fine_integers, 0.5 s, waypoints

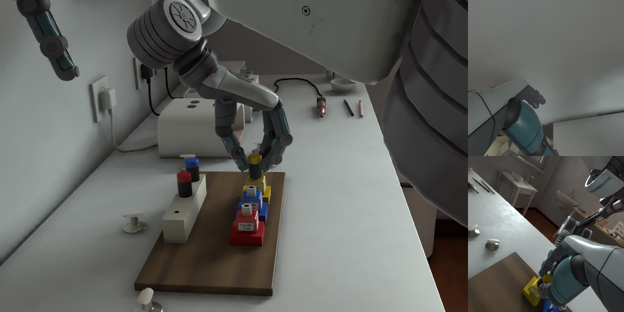R 495 -259 87, -5 0 -100, -100 7 5, 12, tips 22 43 152, 34 75 154, 8 75 154. L 819 -22 309, 0 0 -100, -100 0 0, 119, tips 22 14 152, 30 -130 154, 6 -130 154. Camera 702 543 408, -20 -91 -35, -97 23 -4
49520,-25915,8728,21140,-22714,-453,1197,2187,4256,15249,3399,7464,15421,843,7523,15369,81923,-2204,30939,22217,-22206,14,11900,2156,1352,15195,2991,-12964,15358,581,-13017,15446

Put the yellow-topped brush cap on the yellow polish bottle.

49273,-26253,8497,7026,-30483,-750,0,2263,5693,14840,3208,6693,15142,808,6659,15012,81927,-2193,30952,22222,-22206,0,11900,2156,1352,15195,2991,-12964,15358,581,-13017,15446
